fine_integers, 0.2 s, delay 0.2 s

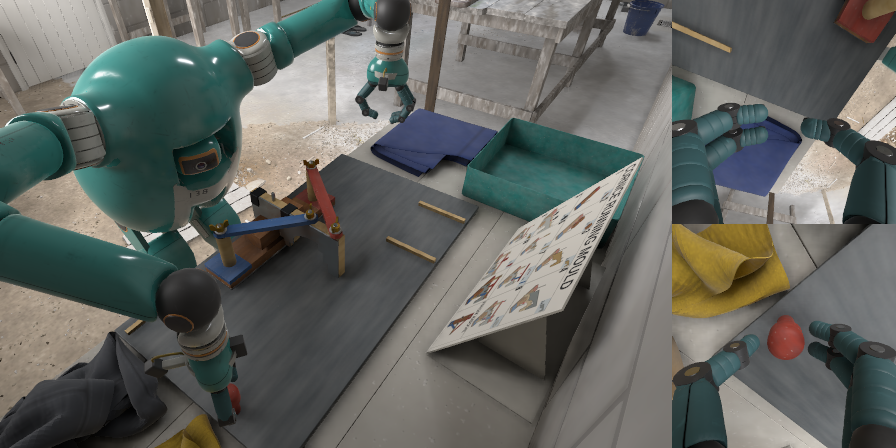R 553 -339 65, 0 -1 -100, -81 59 -1, 48, tips 0 -33 145, 12 32 146, -12 32 146. L 428 305 204, 0 -1 -100, -94 -35 1, 28, tips 0 24 129, 12 -22 131, -12 -22 131. Base. Camera 871 -473 686, -45 59 -67, 81 59 -2
55273,-33913,6529,14303,-27958,125,4801,0,-3311,14526,1152,3216,14648,-1151,3185,14638,42806,30475,20369,25684,-17872,93,2827,0,2351,12891,1152,-2181,13071,-1151,-2190,13081,0,0,0

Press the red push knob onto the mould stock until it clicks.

55269,-33929,6551,14302,-27961,122,3074,0,-2642,14534,1151,2677,14655,-1151,2646,14645,42805,30471,20365,25683,-17872,91,2884,0,2344,12893,1151,-2189,13081,-1152,-2216,13093,16,-6,2
